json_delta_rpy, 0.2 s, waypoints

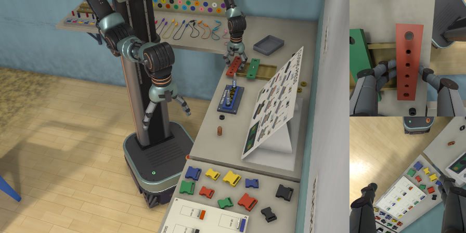R 619 -170 322, 0 0 -100, 0 100 0, 126, tips 0 -75 146, 12 74 147, -12 74 147. L 140 417 26, 0 0 -100, -77 -63 0, 41, tips 0 29 146, 12 -29 147, -12 -29 147. Base. Camera 1412 -460 1102, -68 27 -68, 44 90 -8

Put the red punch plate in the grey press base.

{"right": {"position": {"x": -0.1, "y": 0.1, "z": 0.1}, "rotation": {"roll": 0.0, "pitch": 0.1, "yaw": 0.0}, "index": {"index_x": 0.0, "index_y": -0.1, "index_z": 0.0}, "middle": {"middle_x": 0.0, "middle_y": -0.1, "middle_z": 0.0}}, "left": {"position": {"x": -0.1, "y": -0.2, "z": -0.1}, "grip": 0.20, "thumb": {"thumb_x": 0.0, "thumb_y": -9.9, "thumb_z": -3.5}, "index": {"index_x": 0.0, "index_y": 7.0, "index_z": -2.0}, "middle": {"middle_x": 0.0, "middle_y": 7.4, "middle_z": -2.0}}}
